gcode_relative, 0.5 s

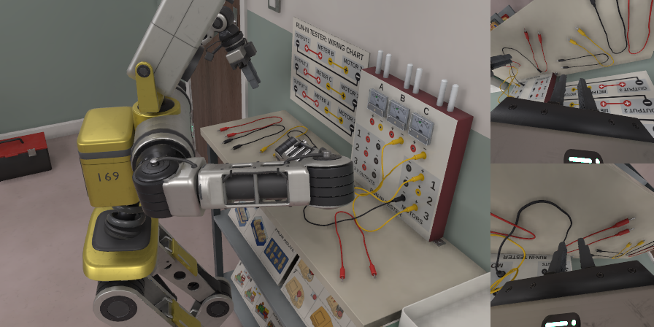R 406 65 64, 35 45 -82, -79 61 0, 23. L 312 387 243, 44 -15 -88, 31 95 0, 23. Base. Camera 111 -972 798, 10 85 -52, 99 -13 -1

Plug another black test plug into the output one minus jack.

T1 G91 G1 X2.9 Y0.6 Z19.6
